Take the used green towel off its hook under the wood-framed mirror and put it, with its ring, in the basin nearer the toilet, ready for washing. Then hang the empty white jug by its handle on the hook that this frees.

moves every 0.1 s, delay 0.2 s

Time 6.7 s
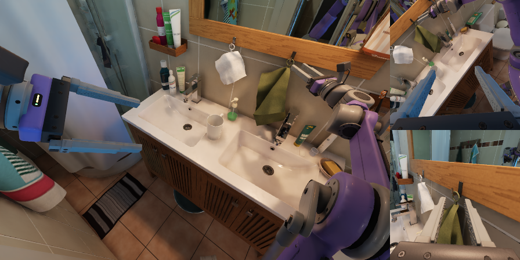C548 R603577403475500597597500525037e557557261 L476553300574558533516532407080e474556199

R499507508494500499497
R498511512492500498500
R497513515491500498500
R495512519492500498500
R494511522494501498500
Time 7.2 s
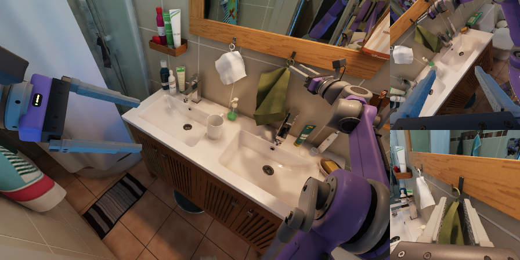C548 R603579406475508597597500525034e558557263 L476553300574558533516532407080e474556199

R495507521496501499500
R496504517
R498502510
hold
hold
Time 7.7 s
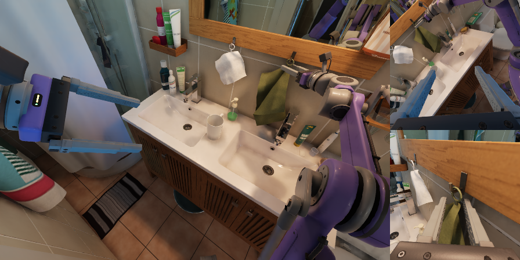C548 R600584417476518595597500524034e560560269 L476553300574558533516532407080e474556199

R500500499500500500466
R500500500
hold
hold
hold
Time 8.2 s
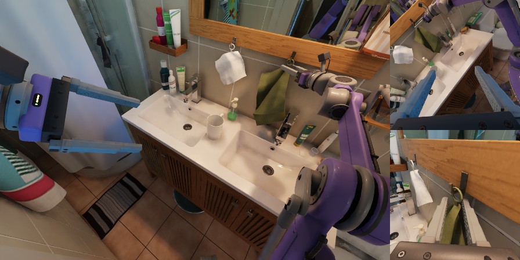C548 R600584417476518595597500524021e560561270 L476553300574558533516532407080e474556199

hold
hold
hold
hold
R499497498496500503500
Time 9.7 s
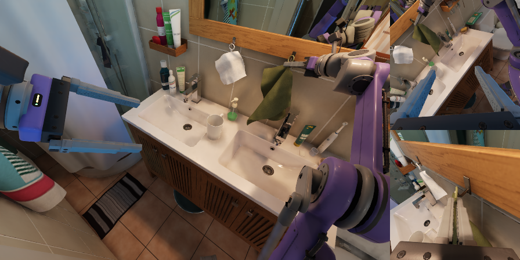C548 R596579411468542585593532519005e561561270 L476553300574558533516532407080e474556199

R490496487
R492498489
R495500493
hold
hold
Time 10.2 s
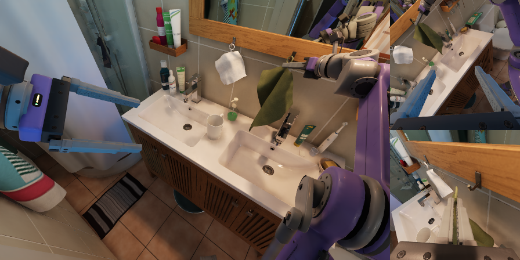C548 R592577405468542585593533519005e557558264 L476553300574558533516532407080e474556199

R500500500
hold
hold
hold
hold
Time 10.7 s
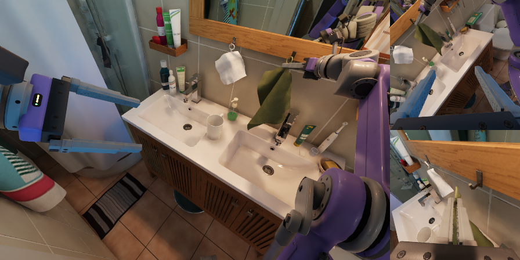C548 R591578404468542585593533519005e556558264 L476553300574558533516532407080e474556199

hold
hold
hold
hold
hold
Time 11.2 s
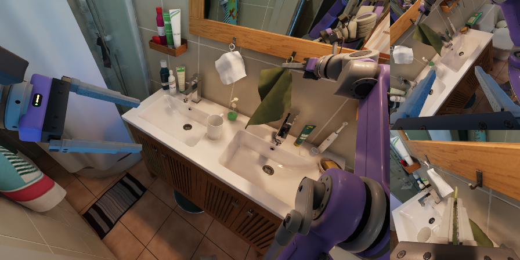C548 R591578404468542585593533519005e556558264 L476553300574558533516532407080e474556199

hold
hold
hold
hold
hold
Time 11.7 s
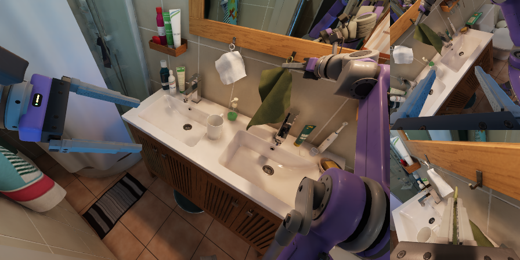C548 R591578404468542585593533519005e556558264 L476553300574558533516532407080e474556199

hold
hold
hold
hold
hold
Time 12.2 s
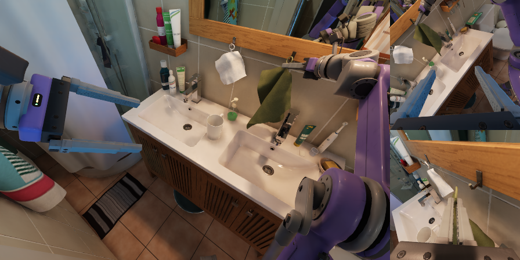C548 R591578404468542585593533519005e556558264 L476553300574558533516532407080e474556199

hold
hold
hold
hold
hold
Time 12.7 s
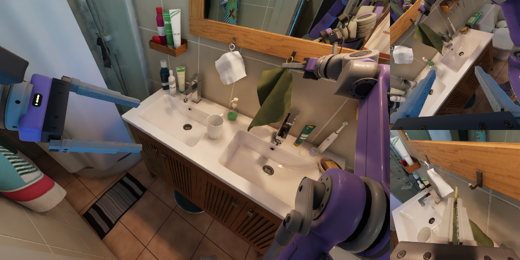C548 R591578404468542585593533519005e556558264 L476553300574558533516532407080e474556199

hold
hold
hold
hold
hold
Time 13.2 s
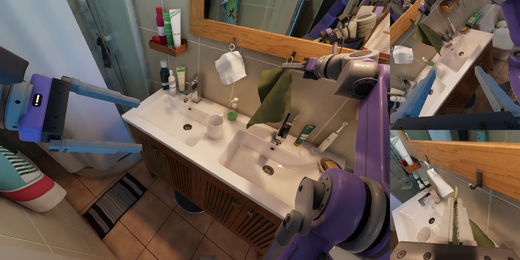C548 R591578404468542585593533519005e556558264 L476553300574558533516532407080e474556199

hold
hold
hold
hold
hold
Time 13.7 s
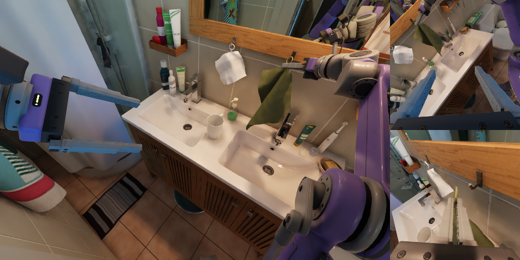C548 R591578404468542585593533519005e556558264 L476553300574558533516532407080e474556199

hold
hold
hold
hold
hold
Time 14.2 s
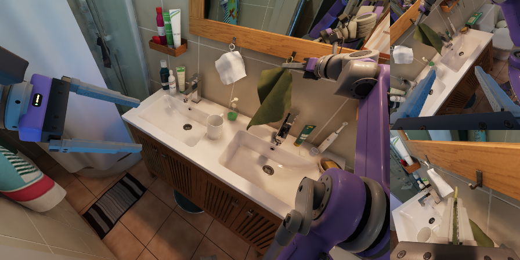C548 R591578404468542585593533519005e556558264 L476553300574558533516532407080e474556199

hold
hold
hold
hold
hold
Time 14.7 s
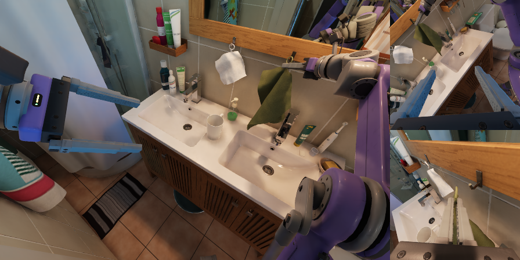C548 R591578404468542585593533519005e556558264 L476553300574558533516532407080e474556199

hold
hold
hold
hold
hold
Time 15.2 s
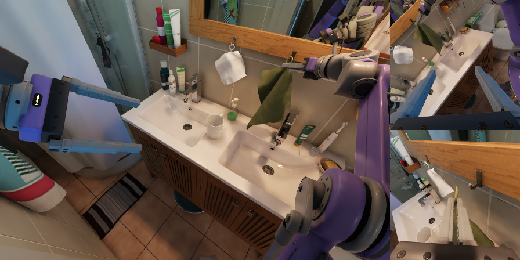C548 R591578404468542585593533519005e556558264 L476553300574558533516532407080e474556199

hold
hold
R494501491500499496500
R487504482501499493500
R479506472502498489500
R475508464502498486500
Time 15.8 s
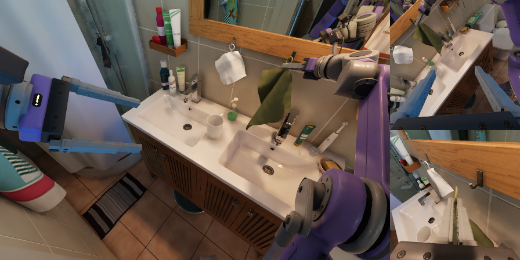C548 R590578403468543585593531519005e555557262 L476553300574558533516532407080e474556199

R475514461501498485500
R477522461500497486500
R483533467497497489500
R491542473495499491500
R498548480493499494500
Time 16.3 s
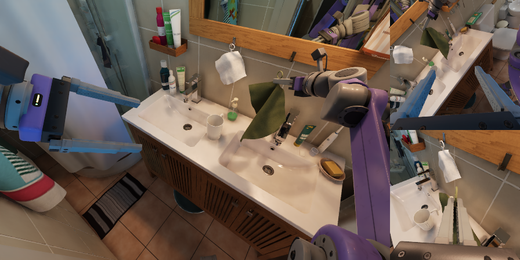C548 R579583387476546585597509523005e542552241 L476553300574558533516532407080e474556199

R502550484492499497500
R504551487492500498500
R505552487492500498500
R506551487492500498500
R508550487492500498500
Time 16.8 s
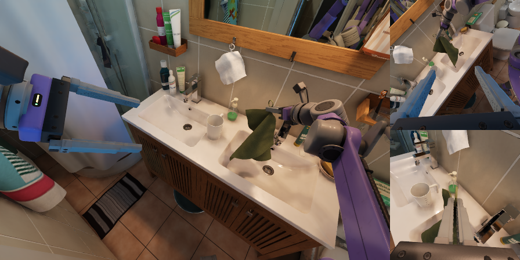C548 R577610374480558579597500525005e539552236 L476553300574558533516532407080e474556199

R509549487492500498500
R511548487492500498500
R514547488492500498500
R515545488493500498500
R515545488493500498500
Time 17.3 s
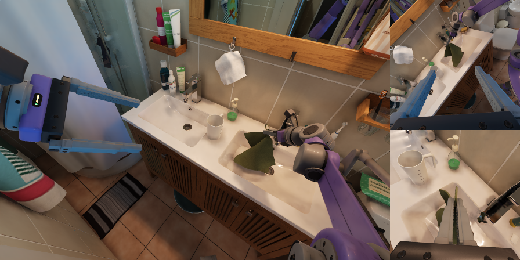C548 R581637367482569570597500525005e543552244 L476553300574558533516532407080e474556199

R516545488492500498500
R516544489492500498500
R516544488493500498500
R516544488493500498500
R516544488493500498500
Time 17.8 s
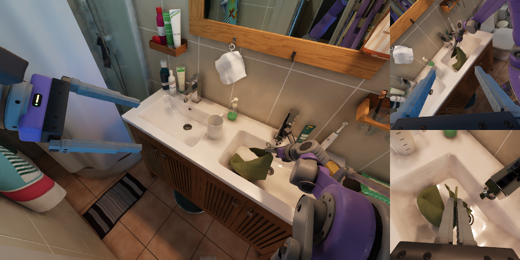C548 R589662361484578560597500525005e552555257 L476553300574558533516532407080e474556199

R514543489493500498500
R513541491494500498500
R510537493495500499500
R506532495
R504526497498500500500
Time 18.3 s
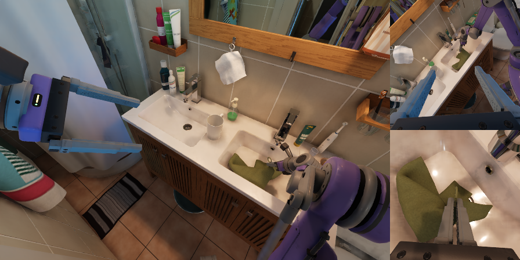C548 R597686355487585551597500525005e564563272 L476553300574558533516532407080e474556199

R503520498499500499529
R501511498
R500503499
hold
hold
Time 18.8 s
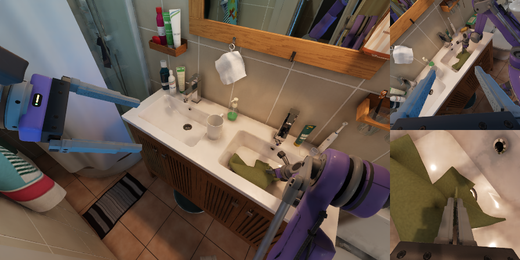C548 R599698353488586549597500525008e570569280 L476553300574558533516532407080e474556199

hold
hold
hold
hold
hold
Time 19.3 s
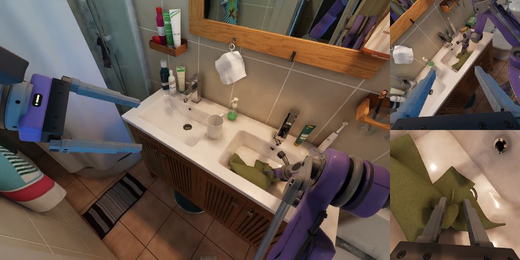C548 R600698353488586549597500525034e570569280 L476553300574558533516532407080e474556199

hold
R500490498
R501477495500500500503
R501464491
R501455489500500500504
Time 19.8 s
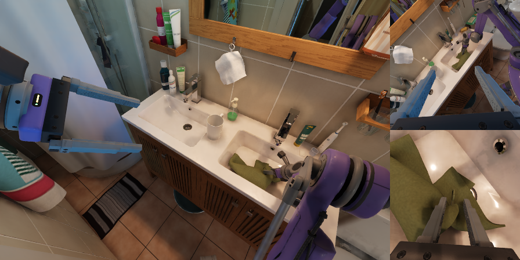C548 R599697353488587549597500525034e569568279 L476553300574558533516532407080e474556199

R502450488
R502449488500500500500
R497449491499498499500
R490451496497494497500
R479459505494488493500
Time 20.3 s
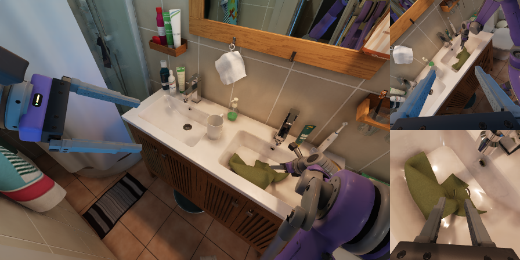C548 R600673347488587548597500525038e557557260 L476553300574558533516532407080e474556199

R469468514491482490500
R464476520490479488500
R463481522490479487500
R463484522490479487500
R463485522491478487500
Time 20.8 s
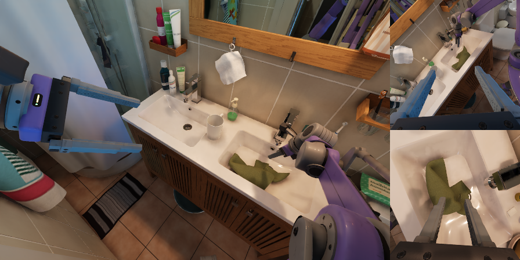C548 R588653351491594534587491548038e546553249 L476553300574558533516532407080e474556199

R464486522491478486500
R464487523492479486500
R463488524492479486500
R464489524493478485500
R464491524494478485500
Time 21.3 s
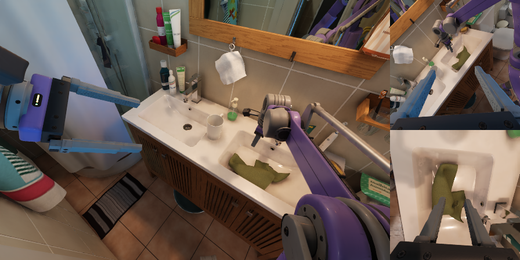C548 R568644363506599515557484580038e546554255 L476553300574558533516532407080e474556199

R464492525494479485500
R463494525494479484500
R463495526495479484500
R463496527496479484500
R463497527497479483500
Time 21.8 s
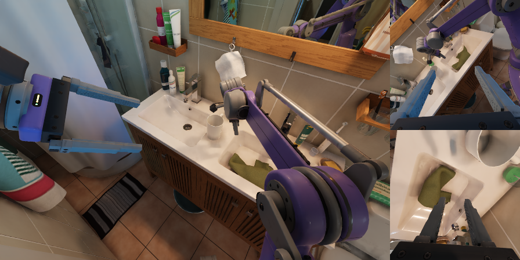C548 R549640376530595510516485598038e541559268 L476553300574558533516532407080e474556199

R462499528498479483500
R461501528499480483500
R462502528500480483500
R464503527500481484500
R471502521500486487500
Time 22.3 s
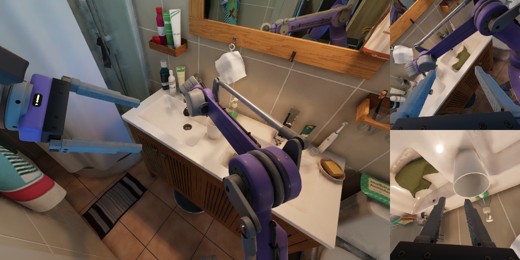C548 R528638391552583521473492596038e530567282 L476553300574558533516532407080e474556199

R480502514500490491500
R491501507
hold
hold
R500500500
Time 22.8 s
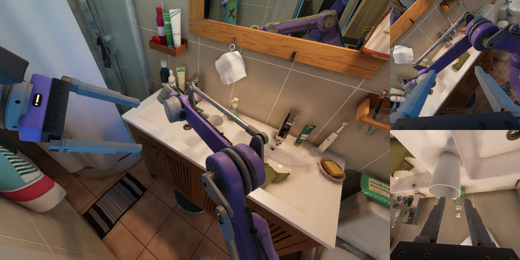C548 R515639401562571534451501587038e522575288 L476553300574558533516532407080e474556199

hold
hold
hold
hold
R504507505500500500495
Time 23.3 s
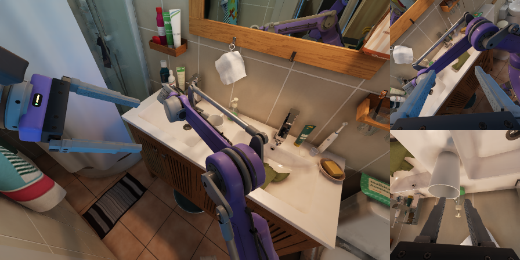C548 R515639401562571534451500587038e522575288 L476553300574558533516532407080e474556199

R509514511500500500492
R513519515
R514522516
R516522514
R516520511
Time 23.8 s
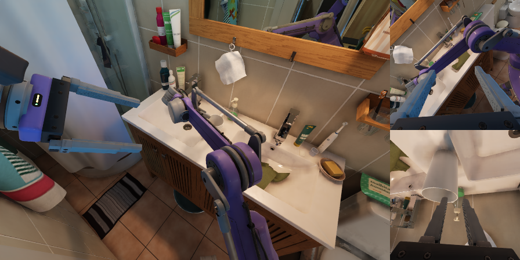C548 R519646405562571534451500587030e522577291 L476553300574558533516532407080e474556199

R515517508
R512514507
R506508504
hold
hold
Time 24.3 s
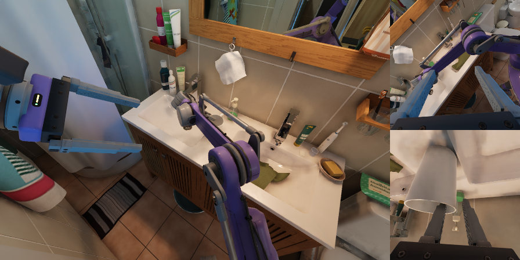C548 R526655411562571534451500587030e524582296 L476553300574558533516532407080e474556199

R500500500500500500470
hold
hold
hold
hold
hold
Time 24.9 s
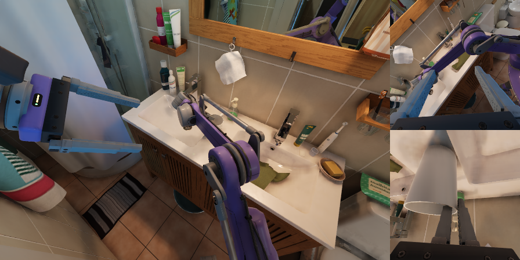C548 R527655411562571534451500587009e524582296 L476553300574558533516532407080e474556199

hold
R500501500501500500500
R500496500
R500489501
R501482502
R503477504
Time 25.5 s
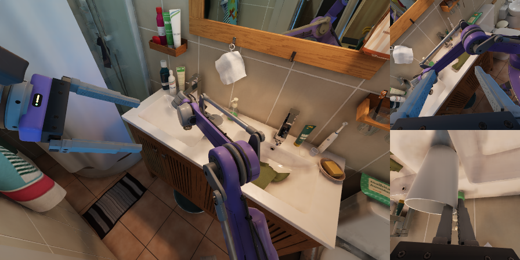C548 R526654411562571534451500587008e524582296 L476553300574558533516532407080e474556199

R506475507
R508475510
R508477511
R507479511
R505485508
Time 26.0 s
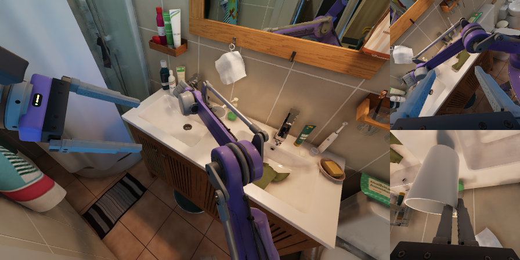C548 R529641414562571534451500587008e525581296 L476553300574558533516532407080e474556199

hold
hold
hold
R504491495502497501500
R509481489504495502500
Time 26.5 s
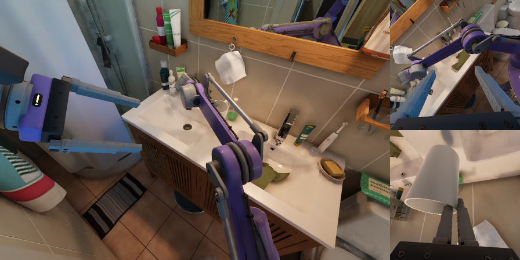C548 R531636417562571535451500587008e526582297 L476553300574558533516532407080e474556199

R515471482506492503500
R518464479507490504500
R519459476508489505500
R520458476508489505500
R521458476509488505500
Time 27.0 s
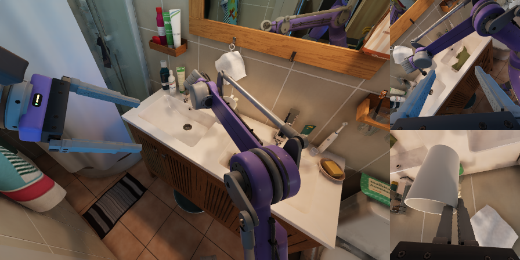C548 R538623409552570549440489579008e532567282 L476553300574558533516532407080e474556199

R522459477509487505500
R524461479510487505500
R525464482510487506500
R525468486510486506500
R526472489510486505500
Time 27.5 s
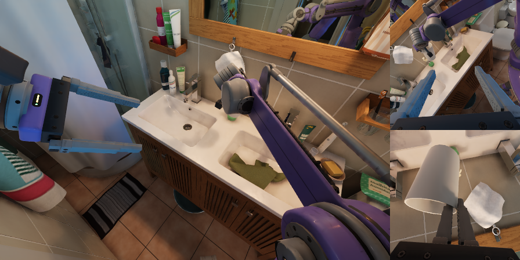C548 R548603398534565568427472562008e543554253 L476553300574558533516532407080e474556199

R524477492510488505500
R522482495509490505500
R521485497508490504500
R521488499508490504500
R521489500508490504500
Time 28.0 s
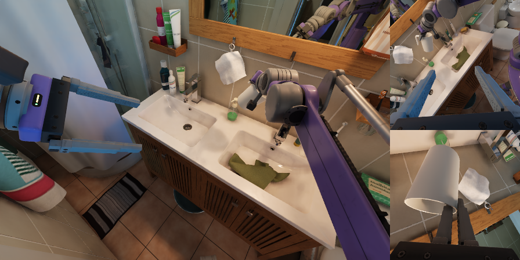C548 R561589392509553584419455538008e543552236 L476553300574558533516532407080e474556199

R523489501508489504500
R526488501510487505500
R528486501511486506500
R529485500511486506500
R528486500511486506500
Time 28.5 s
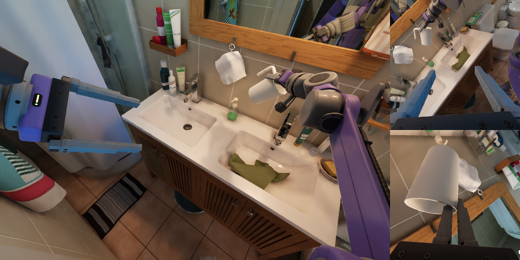C548 R574583392488540591418444513008e542552239 L476553300574558533516532407080e474556199

R527487500510487505500
R523489500509489504500
R517492499506492504500
R509496499504495502500
R503498500
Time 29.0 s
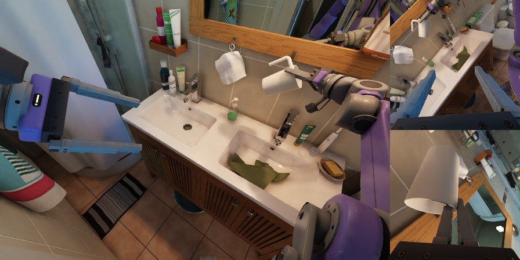C548 R589575391461518590426436481008e549554252 L476553300574558533516532407080e474556199

hold
hold
R501500501
R504500505499501501500
R509499510499502502500
R512499515
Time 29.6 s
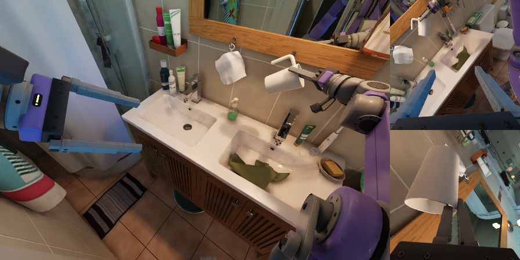C548 R591574392458516589427436477008e552554255 L476553300574558533516532407080e474556199

R513500518
R512501517
R510502514
R507505509
R503509505502500499500
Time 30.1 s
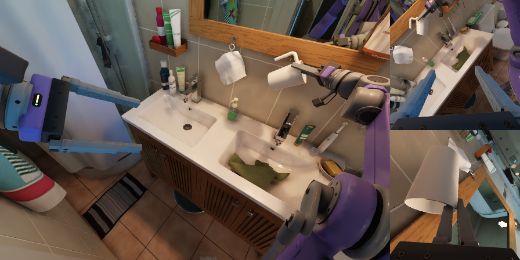C548 R597574399459516590428434479008e558557262 L476553300574558533516532407080e474556199

R502511503504501498500
R501512502506501498500
R502512503510501497500
R503512503513500495500
R503510503513499494500
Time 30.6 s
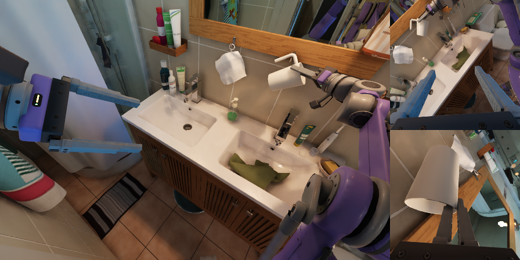C548 R599579402460512591426437475008e560558265 L476553300574558533516532407080e474556199

R502508503513499495500
R501506503512499496500
R501504503510498496500
hold
R501501500
